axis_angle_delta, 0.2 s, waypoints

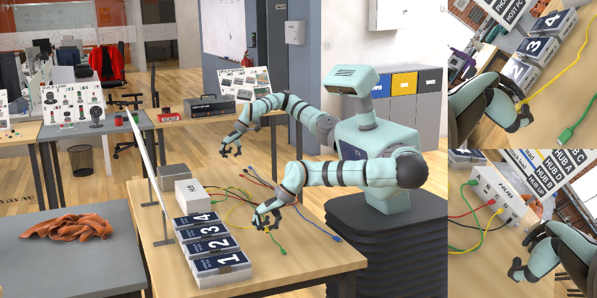R 499 -328 131, 0 0 -100, 100 0 0, 15, tips 14 20 91, 14 59 92, 5 37 62. L 571 243 77, 1 0 -100, -97 22 -1, 2, tips 14 -28 90, 16 -49 92, 5 -38 53. Base. Camera 1011 1408 696, -26 -93 -28, -96 28 -5

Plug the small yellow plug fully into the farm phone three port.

right position: 0.1 0.1 0.0; rotation: -0.42 0.84 0.33 0.2; gripper: 1.4; thumb: 0.0 0.0 0.0; index: 0.0 0.0 0.0; middle: 0.0 0.0 0.0
left position: -1.2 -2.7 1.6; rotation: 0.01 0.03 -1.00 16.9; gripper: 0.0; thumb: 0.3 -1.7 -0.9; index: 0.2 1.6 -1.1; middle: 0.0 0.0 0.0
base: 0.0 0.0 0.0
